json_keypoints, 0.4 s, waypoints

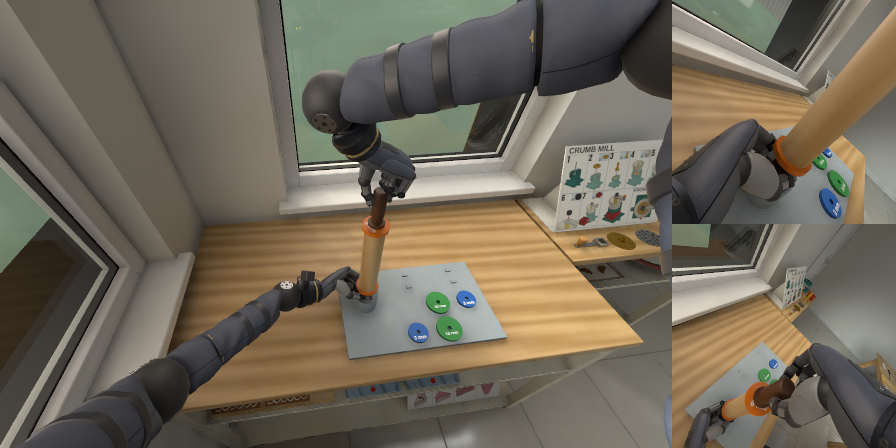R 533 -107 396, 1 1 -100, 29 -96 -1, 12, tips 16 27 124, 15 64 125, 7 45 62, -10 43 56, -22 42 51. L 529 -110 75, -33 -89 -32, -94 35 -1, 6, tips 16 -32 124, 15 -61 125, 7 -45 64, -10 -43 56, -22 -41 51. Base. Camera 133 -4 726, 71 -3 -70, -4 -100 0
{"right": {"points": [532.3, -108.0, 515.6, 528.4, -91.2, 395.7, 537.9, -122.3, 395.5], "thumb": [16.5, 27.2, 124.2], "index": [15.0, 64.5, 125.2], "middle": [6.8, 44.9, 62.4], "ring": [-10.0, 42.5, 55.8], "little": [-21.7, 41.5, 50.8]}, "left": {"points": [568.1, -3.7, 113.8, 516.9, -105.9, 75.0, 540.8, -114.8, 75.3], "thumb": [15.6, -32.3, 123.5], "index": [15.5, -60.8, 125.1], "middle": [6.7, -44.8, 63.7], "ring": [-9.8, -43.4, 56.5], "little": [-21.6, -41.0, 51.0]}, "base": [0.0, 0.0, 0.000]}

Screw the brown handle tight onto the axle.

{"right": {"points": [530.4, -106.3, 514.4, 534.7, -97.1, 394.4, 525.9, -115.1, 394.3], "thumb": [18.4, 42.4, 120.0], "index": [17.0, 50.4, 121.1], "ring": [-10.3, 41.9, 56.0], "little": [-21.2, 41.3, 51.3]}, "left": {"points": [566.9, -2.4, 113.0, 518.5, -105.7, 74.3, 537.2, -112.6, 74.5], "thumb": [16.0, -45.4, 119.7], "index": [17.6, -46.5, 120.2], "middle": [6.6, -44.8, 63.6], "ring": [-10.0, -42.9, 56.7], "little": [-21.1, -40.8, 51.7]}, "base": [0.1, 0.0, 0.000]}
